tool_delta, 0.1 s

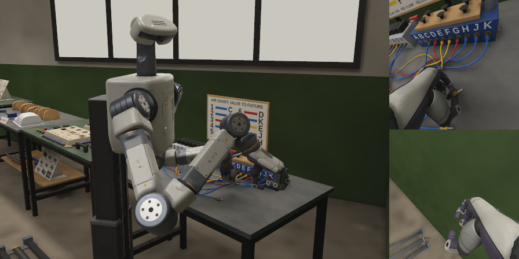R 217 412 979, 0 100 0, 98 0 -20, 16, tips 17 25 106, 17 69 108, 6 44 74, -10 41 66, -22 40 60. L 192 672 1659, 16 97 -20, -16 -18 -97, 1, tips 17 -35 106, 19 -57 106, 7 -45 63, -10 -42 56, -22 -41 51. Base. Camera 728, 0 22 97, 100 0 0

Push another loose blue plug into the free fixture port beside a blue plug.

R500500500500500500501t500499500i499500500m500500500r500500499l500500500 L480441487494506474499t504475482i505523484m500500500r500500500l501500501 B500500500
